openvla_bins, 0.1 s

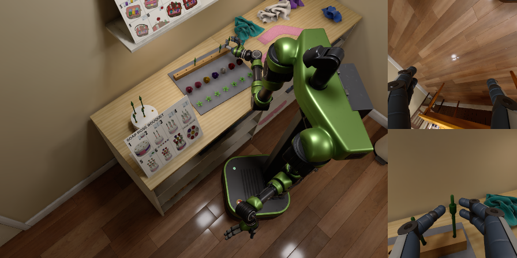R 245 -605 1922, -41 -76 50, 91 -36 20, 24, tips 0 -21 145, 12 20 147, -12 20 146. L 238 560 1473, -31 74 60, 94 14 31, 126, tips 0 75 145, 12 -74 147, -12 -74 147. Base. Camera 2367, 1 -47 -88

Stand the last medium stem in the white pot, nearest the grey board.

128 128 128 128 128 128 48 128 128 128 128 128 128 128 128 128 128 128 128 128 128 128 255 128 128 128 128 128 128 128 128 128 128 128 128
